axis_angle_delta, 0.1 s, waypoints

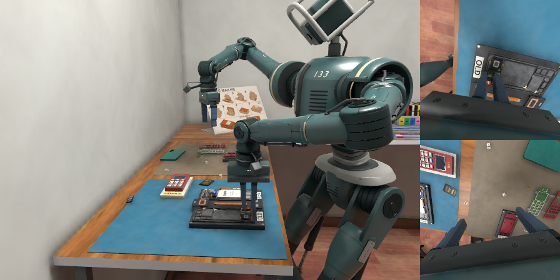R 362 -324 199, 1 0 -100, 0 -100 0, 110. L 409 151 45, 0 0 -100, 90 -43 0, 14. Base. Camera 756 898 429, -30 -92 -23, -95 32 -4

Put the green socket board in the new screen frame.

right position: 0.0 0.0 0.0; rotation: -0.47 0.87 0.14 0.5
left position: 0.0 -0.1 -0.6; rotation: -0.87 -0.35 -0.35 0.3
base: 0.0 0.0 0.0
